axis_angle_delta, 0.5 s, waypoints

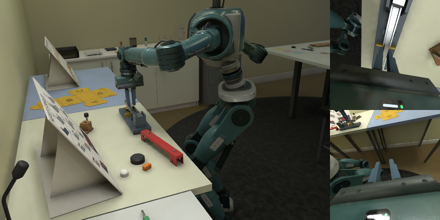R 80 -400 125, 68 57 -47, 64 -77 0, 25. L 382 300 80, -1 0 -100, 87 49 -1, 12. Base. Camera 37 1472 524, 16 -92 -37, -99 -15 -4

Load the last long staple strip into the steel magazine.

right position: 0.0 0.0 0.0
left position: 0.2 -0.4 -0.7; gripper: 0.9
base: 0.0 0.0 0.0
